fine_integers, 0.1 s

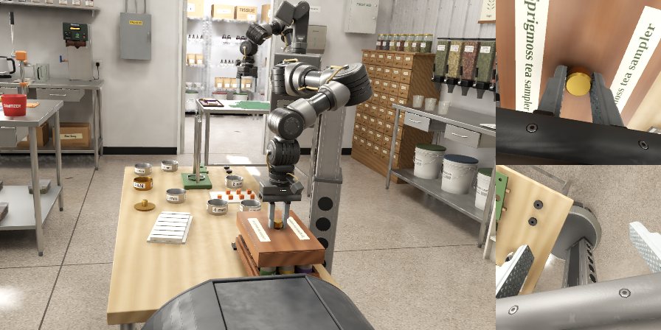R 319 -380 383, 0 0 -100, -48 -88 0, 110. L 27 703 133, 0 0 -100, 92 38 0, 27. Base. Camera -62 1897 625, 15 -95 -26, -98 -17 6
31855,-37998,38349,30437,-7773,-32,11000,2694,70284,13330,-17476,-26098,30,2730,0,0,0

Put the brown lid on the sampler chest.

31854,-38049,38334,30441,-7775,-35,11000,2697,70294,12914,-17471,-26099,21,1741,2,1,1
